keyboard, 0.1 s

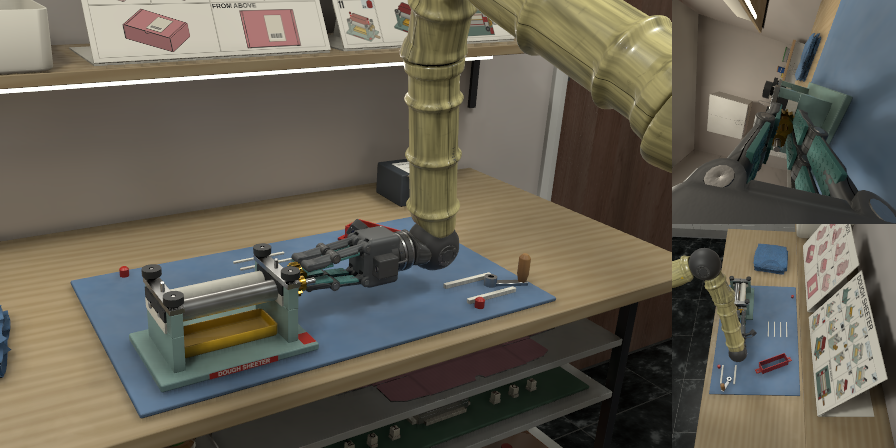R -27 472 1008, -87 0 -50, 0 100 0, 18. Base. Camera 562, 1 37 93, 100 -3 0

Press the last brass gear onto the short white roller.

> a1 s1 x8
